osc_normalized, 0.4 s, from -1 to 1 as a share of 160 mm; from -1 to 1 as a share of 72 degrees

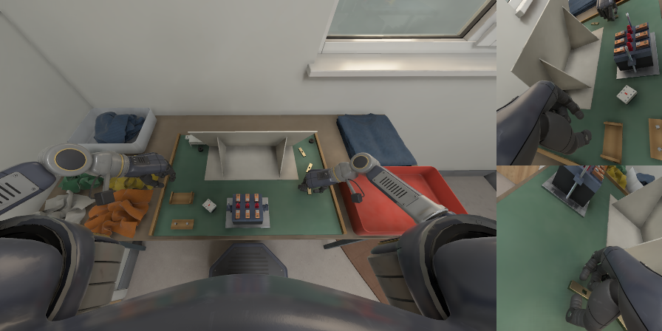R 380 -261 814, 0 0 -100, 11 99 0, 13, tips 17 27 106, 18 66 107, 6 43 74, -10 40 66, -22 39 60. L 340 266 987, 0 0 -100, -57 82 0, 9, tips 15 -29 125, 15 -64 126, 6 -43 74, -10 -41 66, -21 -39 60. Base. Head 0 58. Camera 101 0 1472, 53 0 -85, 0 -100 0

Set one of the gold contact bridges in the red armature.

[0.003, 0.000, -0.026, 0.000, 0.000, 0.000, 0.88, 0.000, 0.032, 0.000, 0.000, -0.026, 0.000, 0.000, 0.000, 0.000, 0.000, 0.000, 0.000, 0.000, 0.000, 0.000, 0.000, 0.000, 0.000, 0.000, 0.000, 0.000, 0.81, 0.000, 0.000, 0.000, 0.000, 0.000, 0.000, 0.000, 0.000, 0.000, 0.000, 0.000, 0.000, 0.000, 0.000, 0.000, 0.000, 0.000, 0.000, 0.000, 0.000]
